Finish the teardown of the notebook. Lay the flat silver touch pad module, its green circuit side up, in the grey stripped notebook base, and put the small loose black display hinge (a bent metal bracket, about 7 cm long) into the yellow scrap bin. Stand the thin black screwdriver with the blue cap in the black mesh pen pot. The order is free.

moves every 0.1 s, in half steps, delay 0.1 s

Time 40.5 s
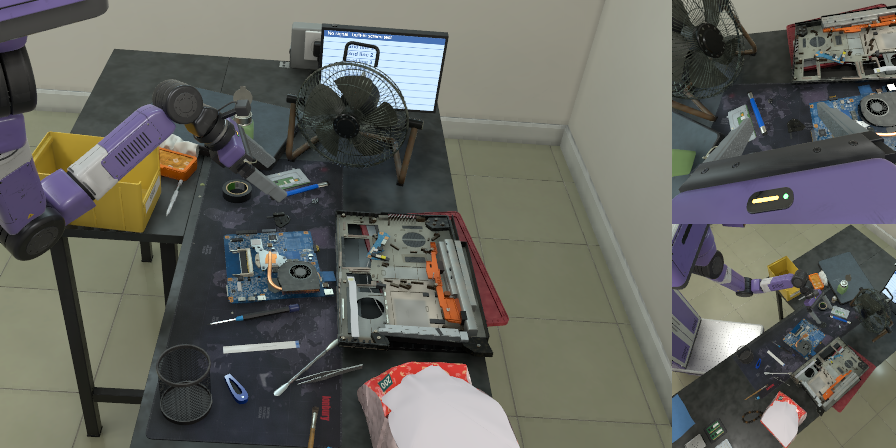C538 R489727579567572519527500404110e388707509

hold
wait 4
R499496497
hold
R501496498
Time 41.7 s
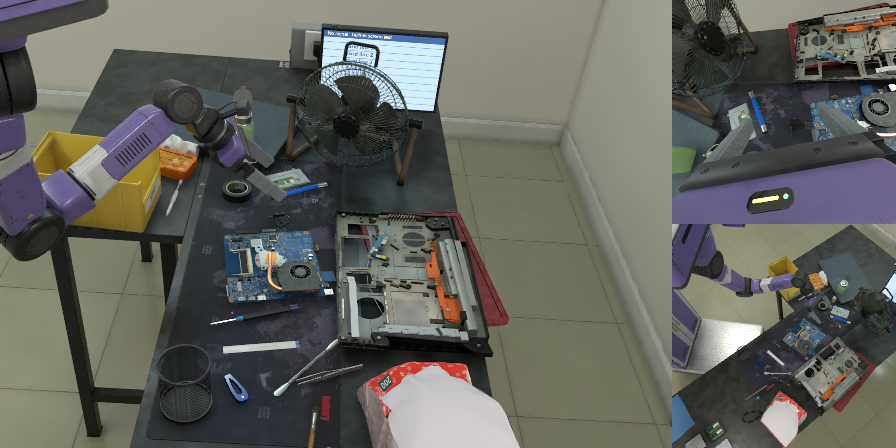C538 R489727579567572519528500404110e388707509

R507518499500500500460
R509520500500500500460
R509522500500502500460
R508522502501502498473
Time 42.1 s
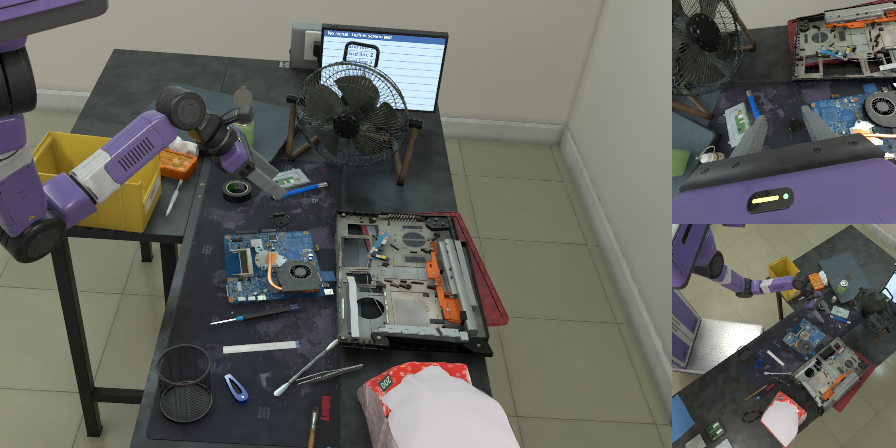C538 R491731579567572519528500404051e389708508

R508522502
R511522501
R511524501
R509522500
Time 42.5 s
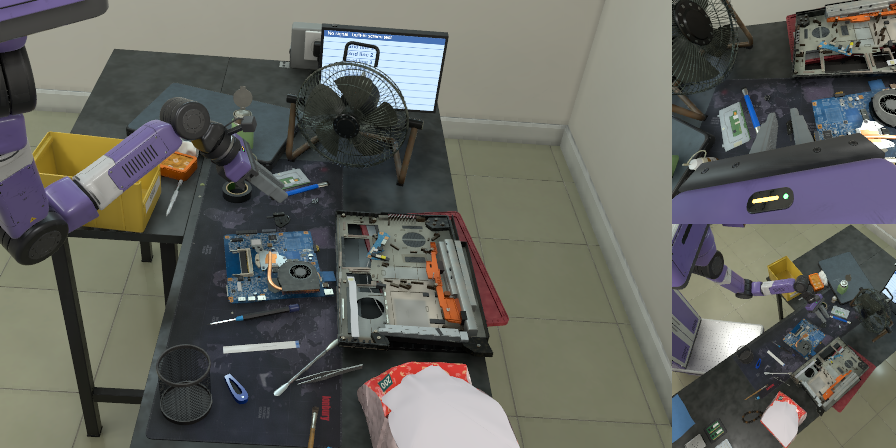C538 R493737580567572519527500404024e390708507

R508524502
R508524502
R504526500
R503526499
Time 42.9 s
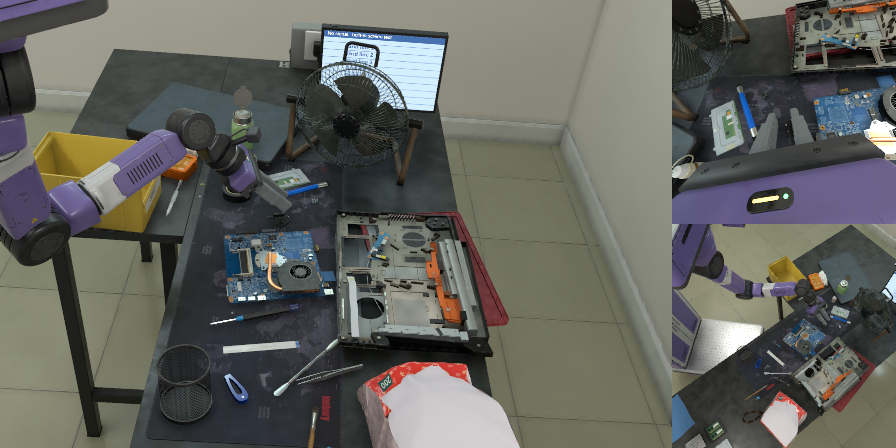C538 R495743580567572519527500404024e391708507

R500526500
R500520500
R499510497
hold
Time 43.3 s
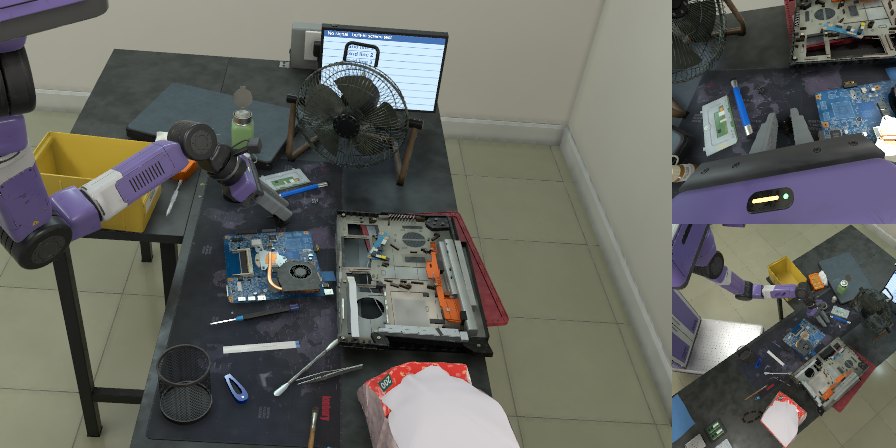C538 R495748580567571519527500404025e392709505

hold
R501502498
R501500498499500502476
hold
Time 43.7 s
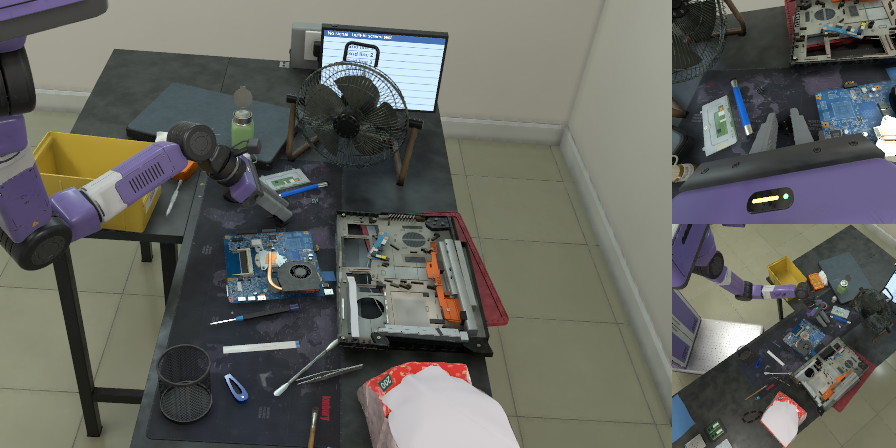C538 R495748580568571519527500404024e392709505

hold
hold
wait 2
R493482501499498502500
R487466500498494504500
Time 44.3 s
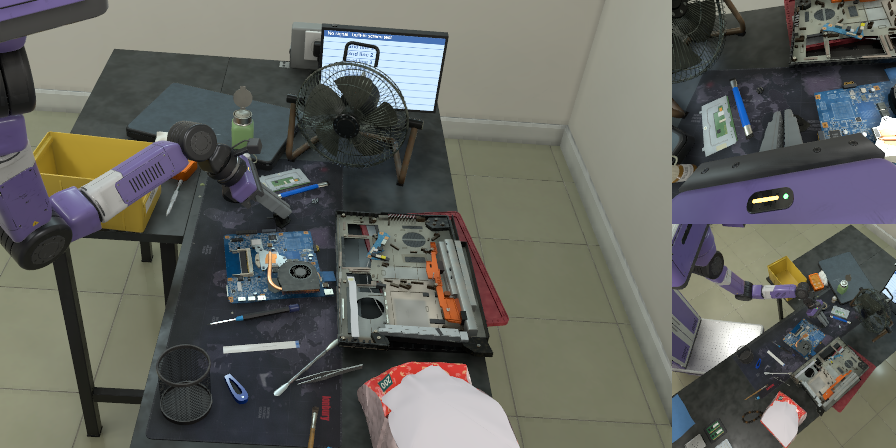C538 R495748580568571519527500404006e392709505

R473462500495488506500
R460470499492482507500
R448480500491476509500
R440488498490472511500
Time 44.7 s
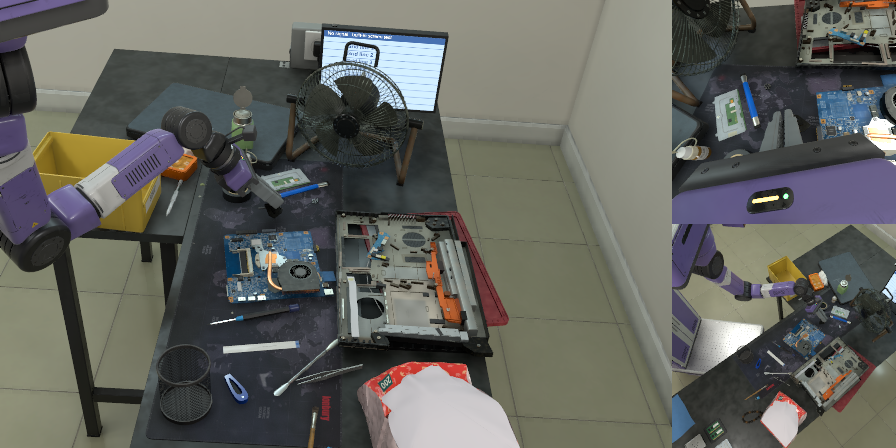C538 R489742581563575522536498407006e391709504

R436494498489470512500
R433496499488468514500
R431496498486468513500
R432496496486468513500
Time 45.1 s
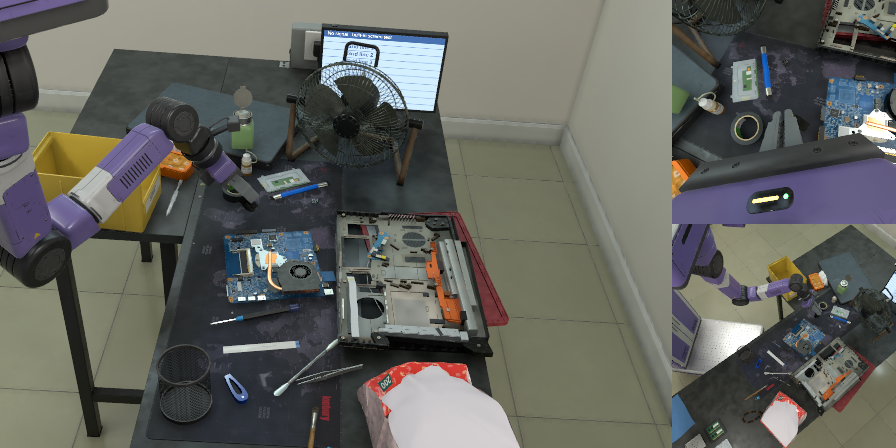C538 R475740581550582529556494417006e393712497

R432494496488468514500
R436490498489468512500
R440476498489470512500e479492523
R445460498489470512500e459484549
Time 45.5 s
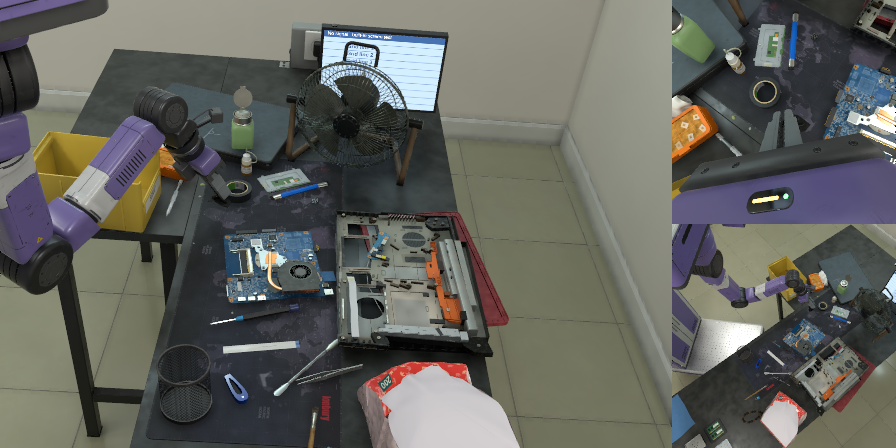C538 R460739581535588531575494434006e394712494

R449438498487472511500e443470576
R456422498488472510500e432454600
R456416498488474510500e431440608
R454418497490478511500e435434599
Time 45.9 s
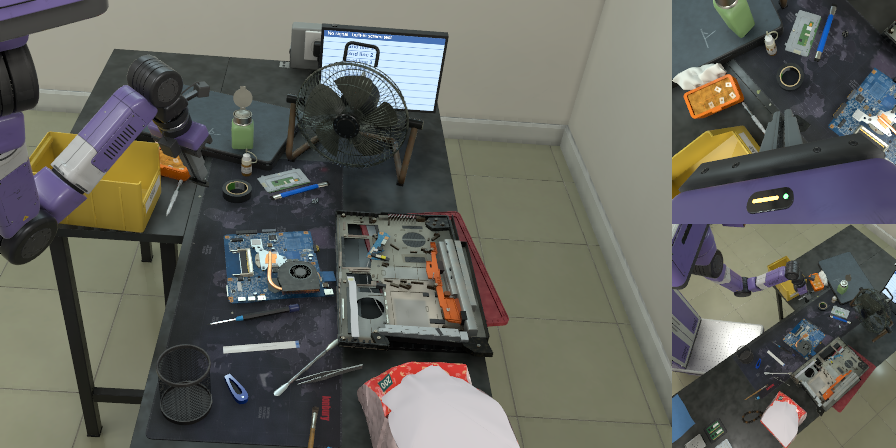C538 R449727581519593530589497454006e383706509

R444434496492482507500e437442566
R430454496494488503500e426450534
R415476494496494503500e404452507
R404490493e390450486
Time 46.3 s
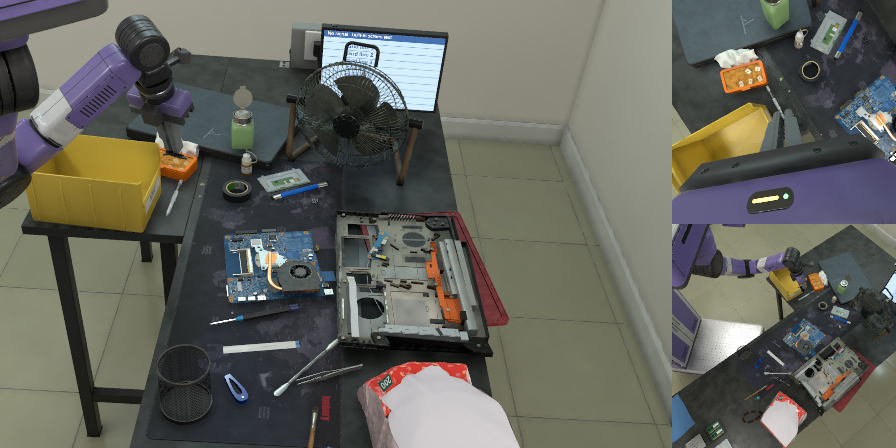C538 R436713581510596527594500467006e369694525

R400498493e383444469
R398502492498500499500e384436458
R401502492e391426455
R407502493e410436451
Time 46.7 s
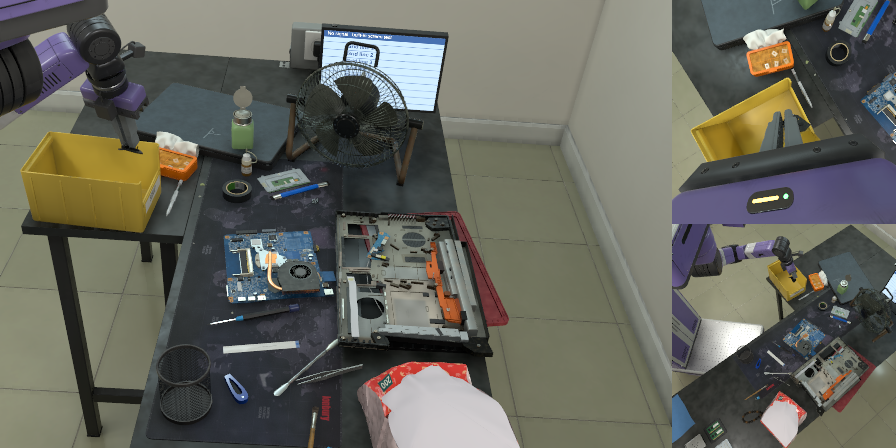C538 R414712581509596527595500468006e343681519

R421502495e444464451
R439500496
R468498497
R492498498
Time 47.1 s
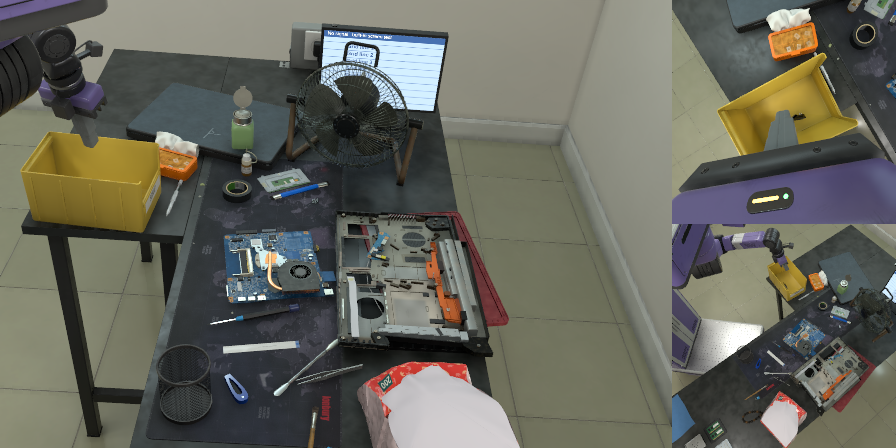C538 R396713580509596527595500468000e328672508

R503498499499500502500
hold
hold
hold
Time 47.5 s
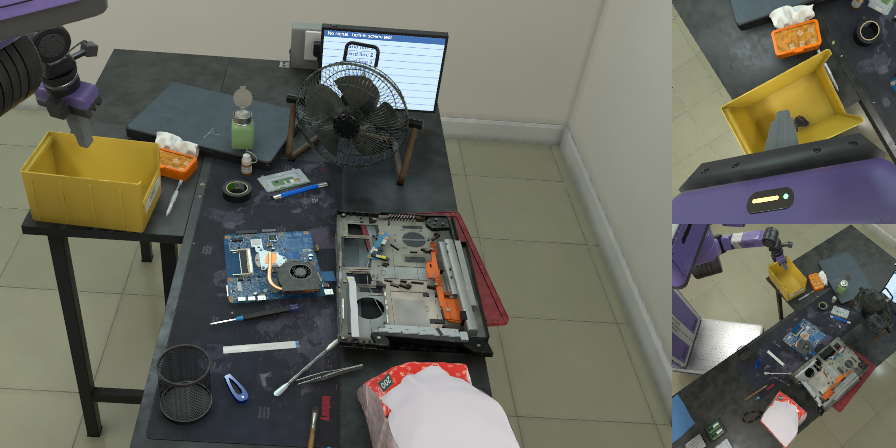C538 R395713580509596526595500468000e328672508

R501498498
R511498501501502498510
R533498510504506497507
R555496520504510497515
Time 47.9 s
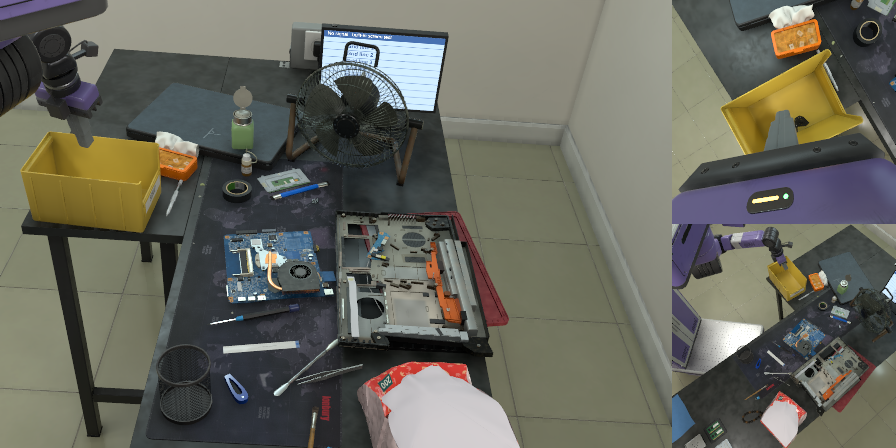C538 R396713580509596526594500467000e328672509

R572496526506514497500
R585498531507516495520
R593498533508518493500
R597496534508518493510
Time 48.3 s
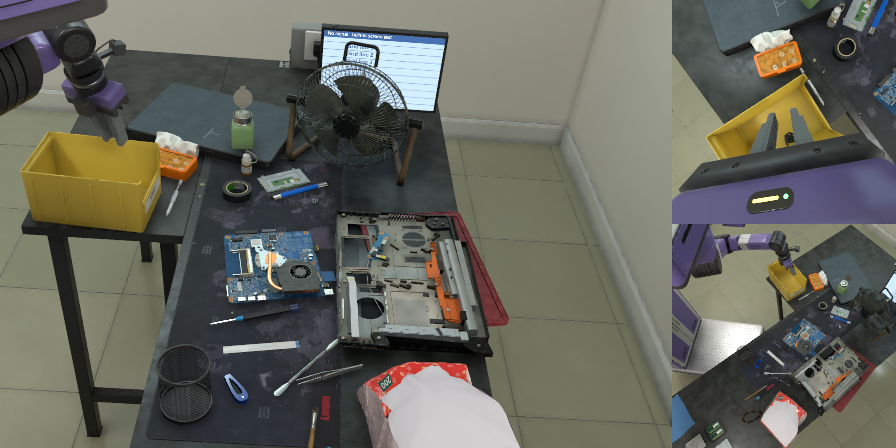C538 R411713586515595529591499458025e335673519

R597496534510518494500
R597496534510518494510
R598496533508518493500
R598498533508518493510
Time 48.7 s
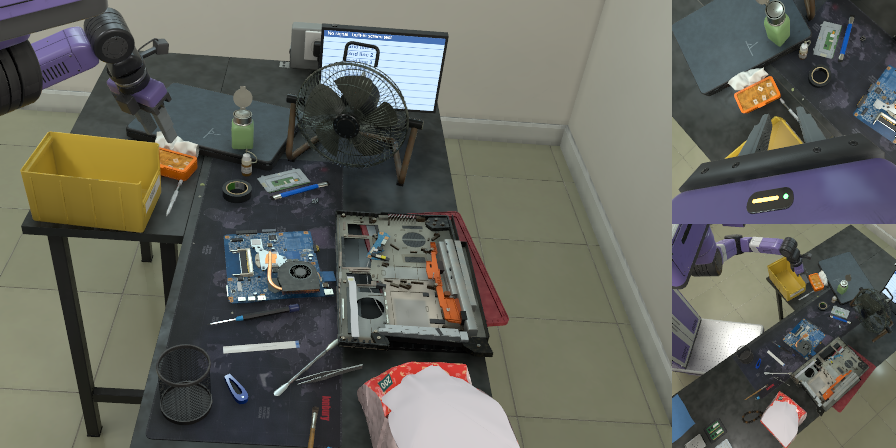C538 R433713593523592531584497446045e345673531

R595498533510520494500e555504542
R593500533510520494509
R592508532508518493500
R587520532508518493500
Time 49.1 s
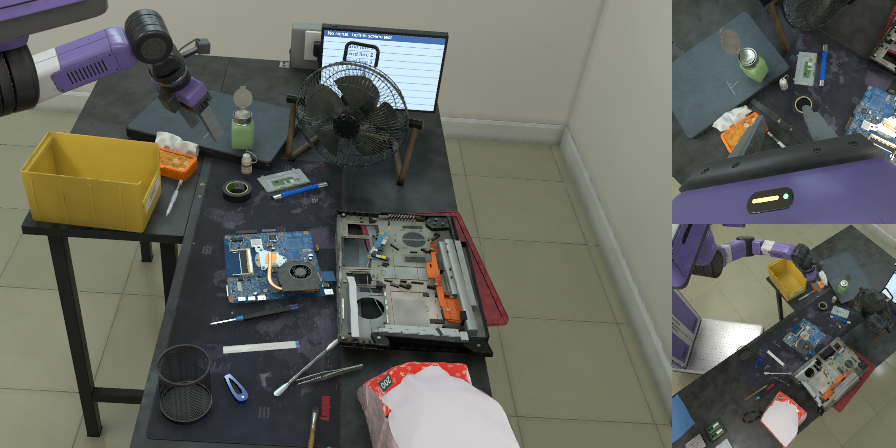C538 R454713600532589532575497434064e358672541

R584536530509518491500
R578548527511518492500
R573554524510518494500
R570558525508518493500
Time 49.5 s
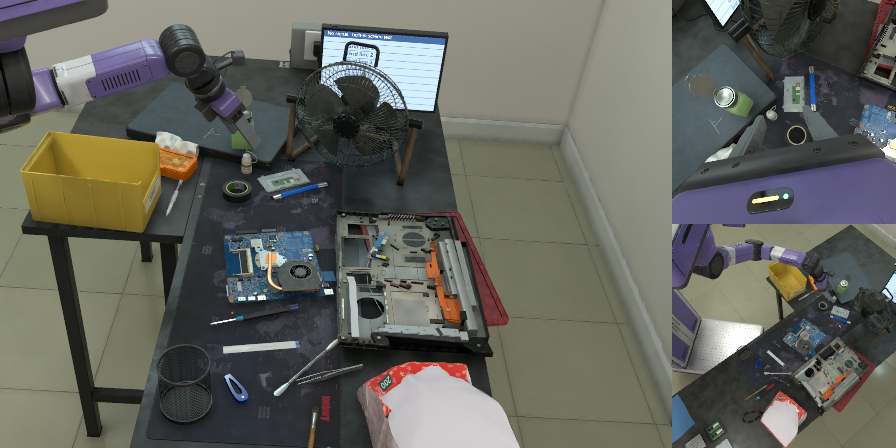C538 R474721606542585532565497424064e370674546

R567560523508518493500
R561554522510516494500
R549544519507512495500
R535530511505508496500
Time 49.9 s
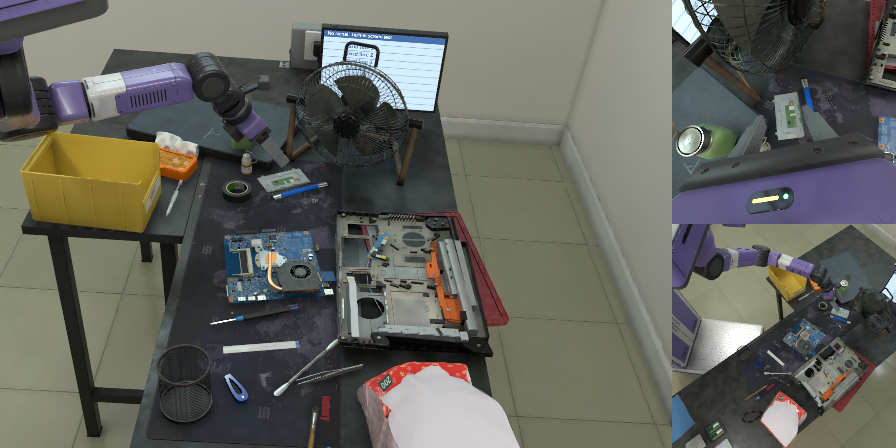C538 R489734611550581531554499416064e381677548

R515514506
R504502502
hold
hold
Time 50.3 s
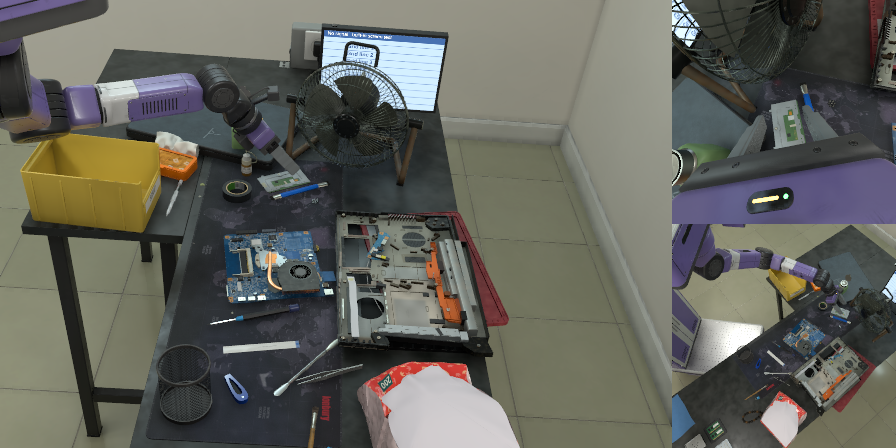C538 R494739613552580530550500414064e386677548

R504512502500502500500
R509528505500504500500
R508534502
R506534501
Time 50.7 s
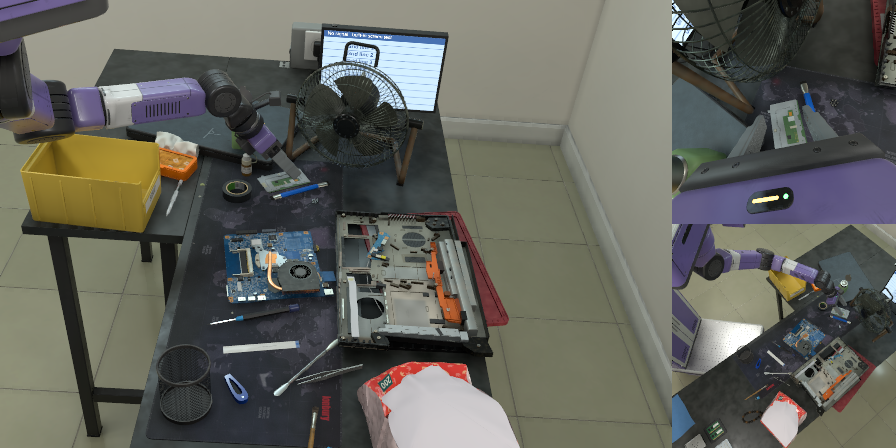C538 R495743614553580529549500413064e387678548

R502528501
R500520500
R501510498
hold
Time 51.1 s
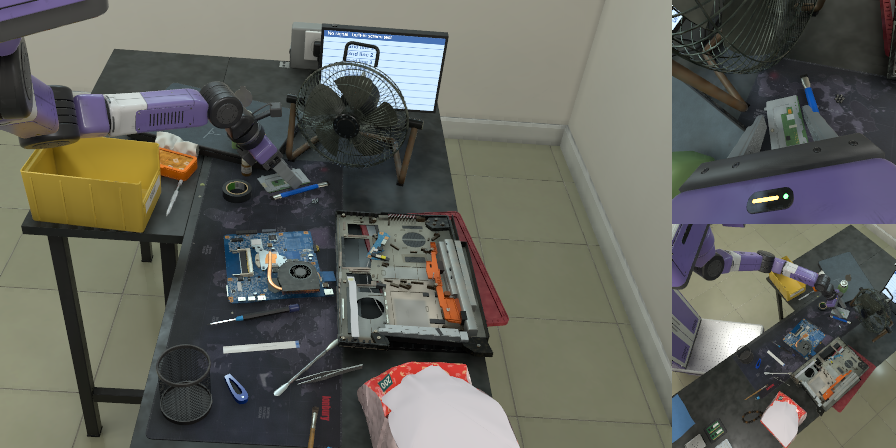C538 R496749614553580529549500413064e390679547

hold
hold
R498500499502500501497
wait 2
R498500499499500502497
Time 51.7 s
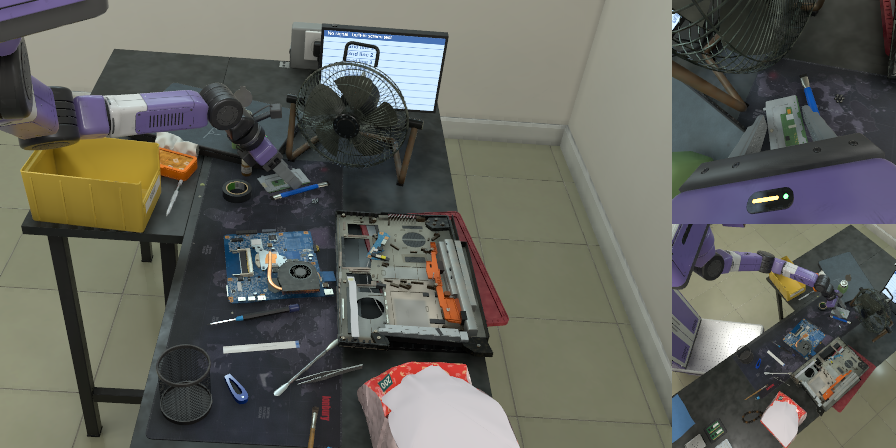C538 R496749614553579530549500413061e390680547

hold
R499500502502500501497
hold
R498500499500500500497
